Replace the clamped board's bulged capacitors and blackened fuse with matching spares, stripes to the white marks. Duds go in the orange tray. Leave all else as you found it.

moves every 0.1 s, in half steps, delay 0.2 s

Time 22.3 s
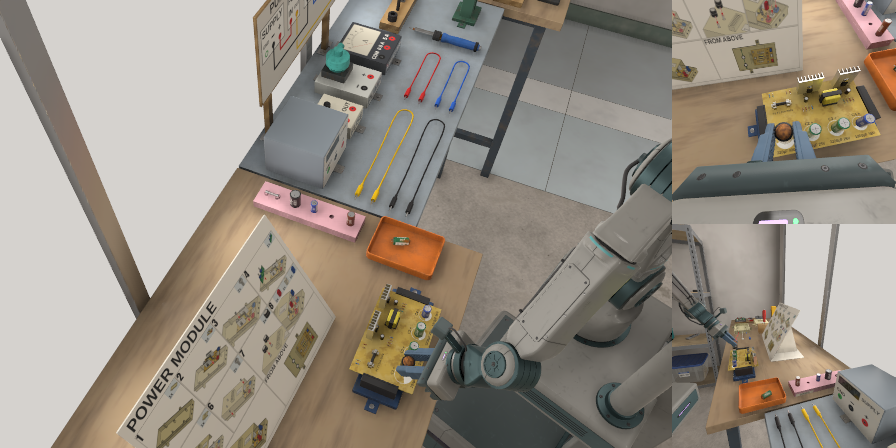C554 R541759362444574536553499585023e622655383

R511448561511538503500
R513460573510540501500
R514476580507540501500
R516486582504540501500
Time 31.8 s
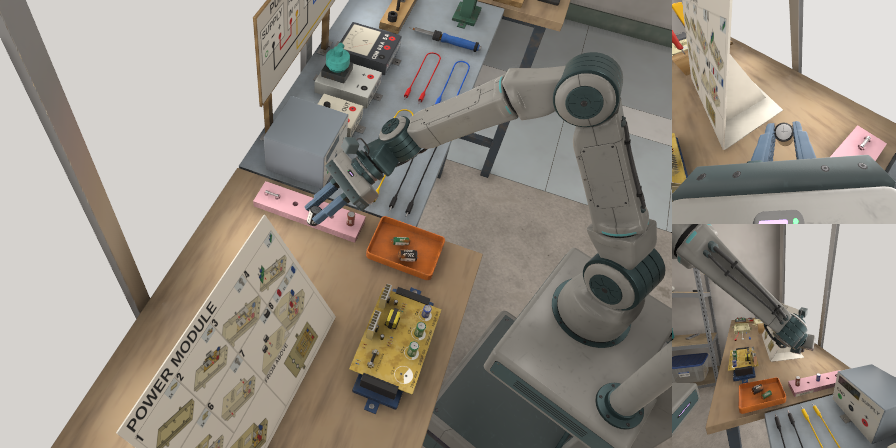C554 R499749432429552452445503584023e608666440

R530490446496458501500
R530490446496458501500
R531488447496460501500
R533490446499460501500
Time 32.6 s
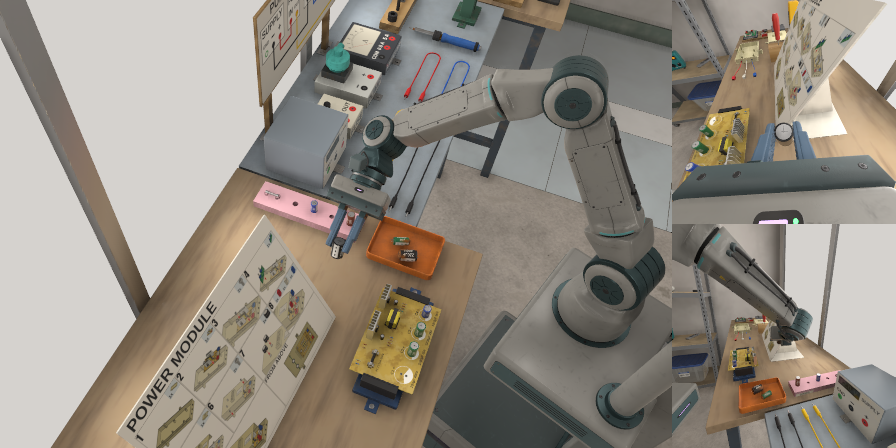C554 R511745409468548419408503539023e603670441

hold
hold
hold
R514498480501484499500
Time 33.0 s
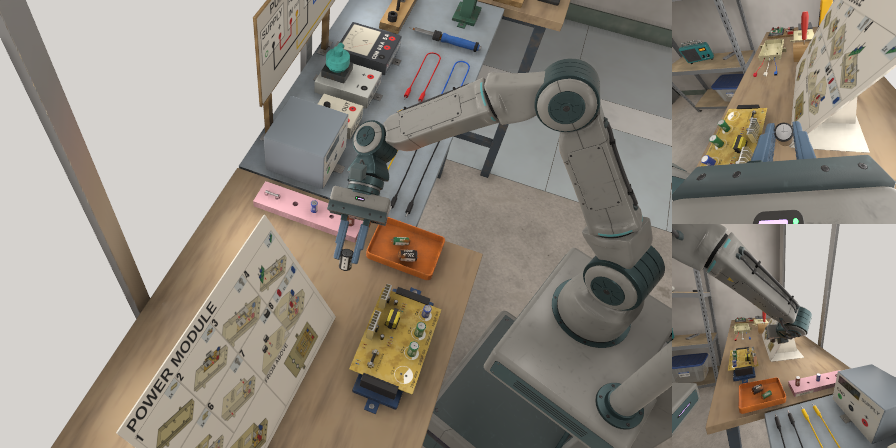C554 R514745405476548416404503528023e602670440

R529498458501468499500
R536498446503460500500
R536498448503458500500
R536500448504458501500
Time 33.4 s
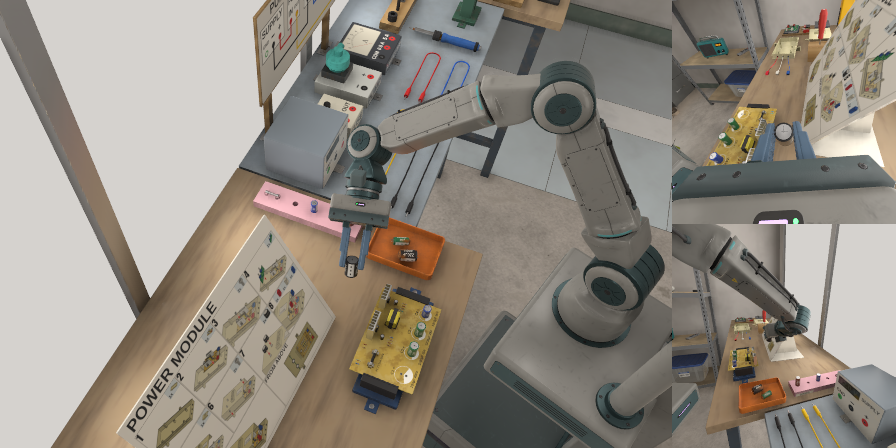C554 R518745398492550413401503511023e599672439

R533502448504460501500
R534502450504460501500
R536504451506460503500
R536508451506460503500
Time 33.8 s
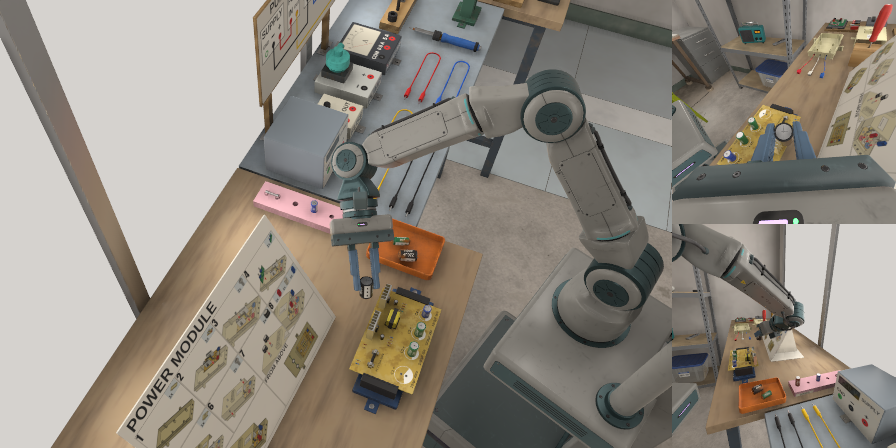C554 R525745387517552416402503481023e593674435

R533508451507460504500
R532512453507460504500
R533514454507460504500
R533516454506460506500
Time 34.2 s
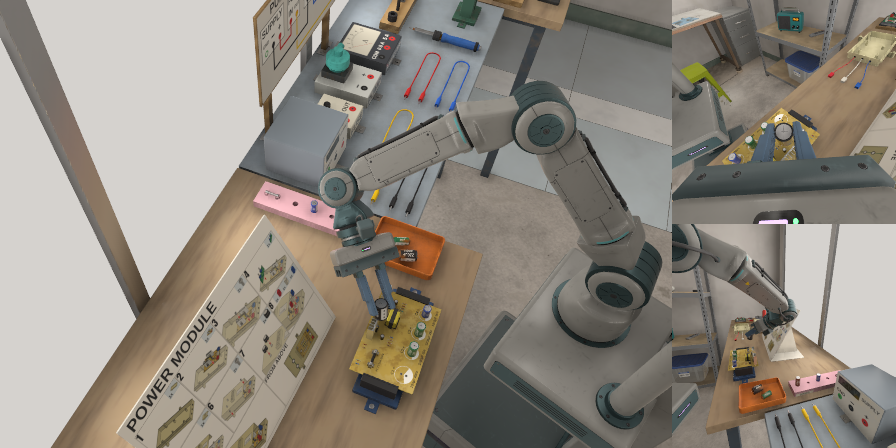C554 R532747377539557427411502454023e588675430

R532518456507460507500
R530524457507460507500
R527528460507460507500
R526536464506462508500
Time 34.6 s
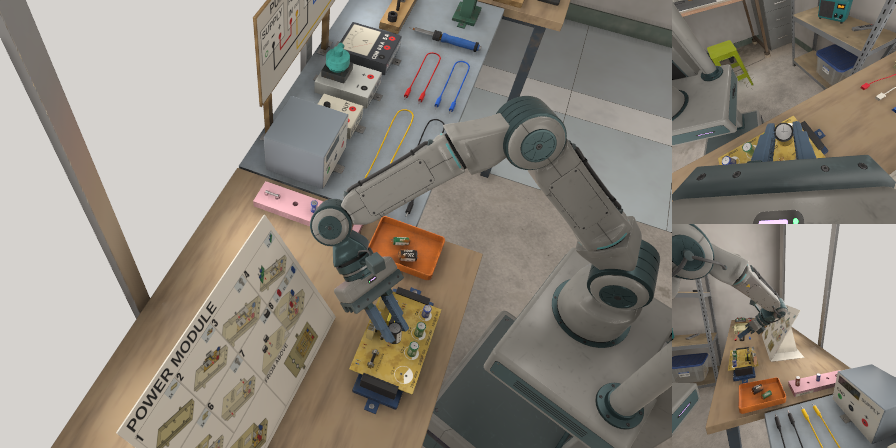C554 R539751367555562444428501431023e583677423

R522542468504462510500
R518544478503464508500
R510544487503468508500
R506536494502476507500
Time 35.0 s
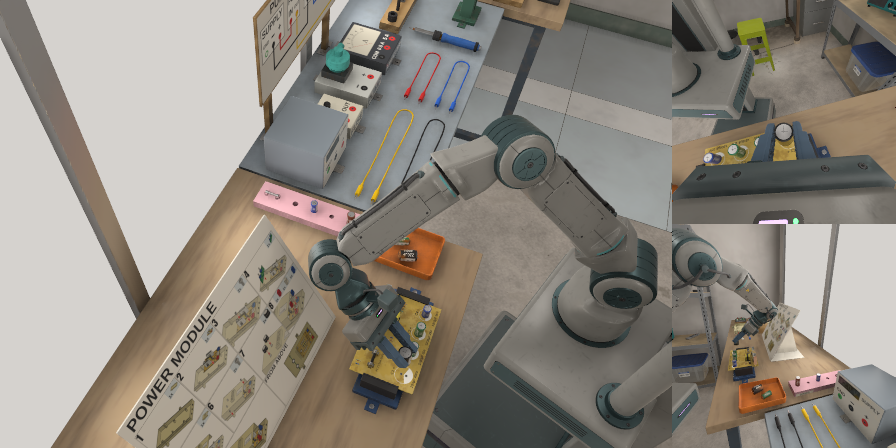C554 R543759360564567463450501413023e577681415

R503524500501484504500
R501512501
hold
hold
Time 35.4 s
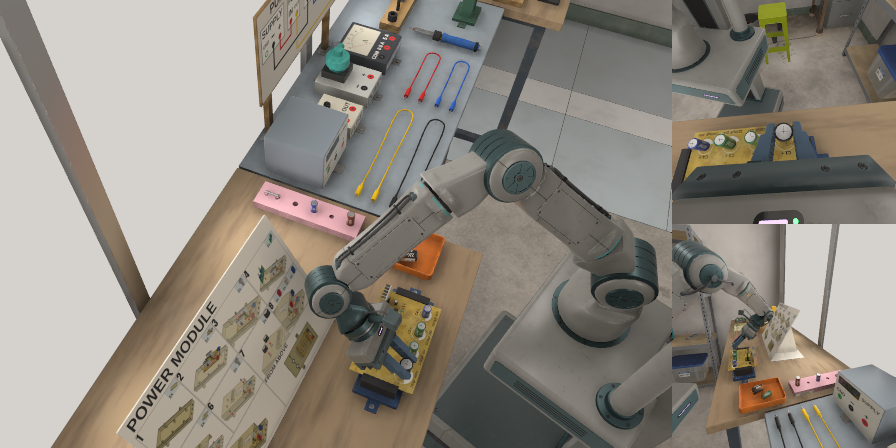C554 R544765360566570473461500408023e574684413

hold
R503500500500498503500
R506500500
R504504499
R500510500501500501500
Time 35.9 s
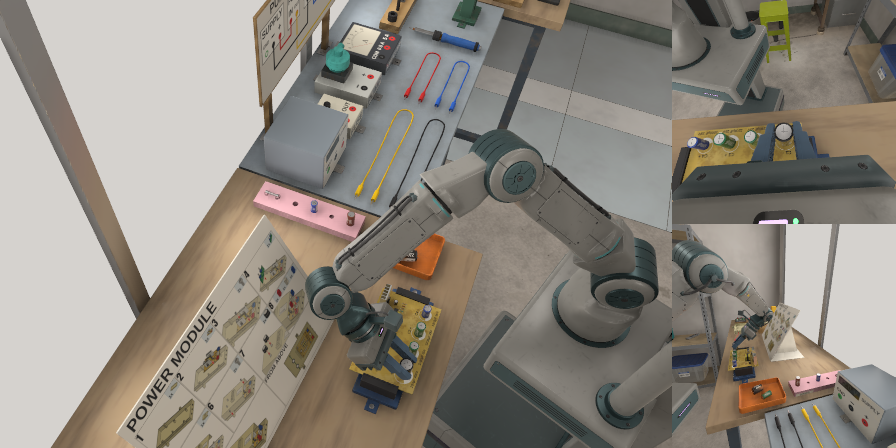C554 R544765360565571473462500407023e575683413

R500512500
R501510501
R501508501
R500506500
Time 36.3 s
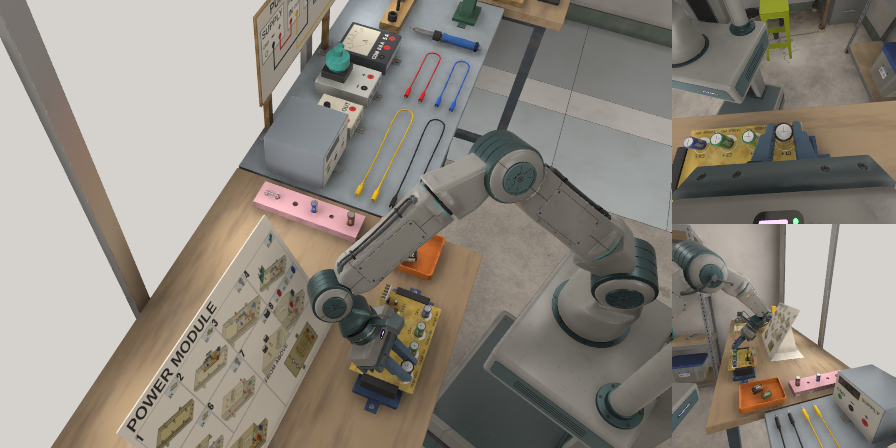C554 R545767360565571474462500407023e574684412

R500504500
hold
hold
R503506500
R503510500
